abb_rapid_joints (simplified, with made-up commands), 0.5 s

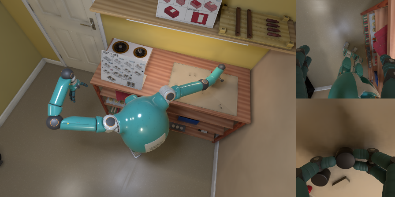R joints 154 138 -148 34 -95 80 10, 34 -843 884, -1 -4 -100, -16 99 -3, 26, tips 0 -24 128, 12 19 130, -12 20 130. L joints 111 91 -70 109 -61 108 -14, 360 320 1192, 0 0 -100, 47 -88 0, 126, tips 0 75 145, 12 -74 147, -12 -74 147. Torso joints 482. Base. Camera -417 240 2313, 38 -26 -89, -51 -86 3
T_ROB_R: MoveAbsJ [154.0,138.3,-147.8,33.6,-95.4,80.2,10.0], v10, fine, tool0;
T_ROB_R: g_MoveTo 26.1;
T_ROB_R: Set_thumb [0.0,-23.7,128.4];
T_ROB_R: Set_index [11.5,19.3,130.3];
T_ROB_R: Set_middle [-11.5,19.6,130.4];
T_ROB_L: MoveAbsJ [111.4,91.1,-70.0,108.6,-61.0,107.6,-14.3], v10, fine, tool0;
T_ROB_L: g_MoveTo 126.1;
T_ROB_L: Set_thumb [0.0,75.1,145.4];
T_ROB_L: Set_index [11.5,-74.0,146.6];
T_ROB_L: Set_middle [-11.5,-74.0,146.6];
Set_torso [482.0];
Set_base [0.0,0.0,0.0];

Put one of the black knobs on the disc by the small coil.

T_ROB_R: MoveAbsJ [147.8,137.4,-143.1,37.7,-93.7,81.9,11.9], v50, fine, tool0;
T_ROB_R: g_MoveTo 11.0;
T_ROB_R: Set_thumb [0.0,-15.4,126.0];
T_ROB_R: Set_index [11.5,12.4,128.1];
T_ROB_R: Set_middle [-11.5,12.4,127.5];
T_ROB_L: MoveAbsJ [111.4,91.1,-70.0,108.6,-61.0,107.6,-14.4], v10, fine, tool0;
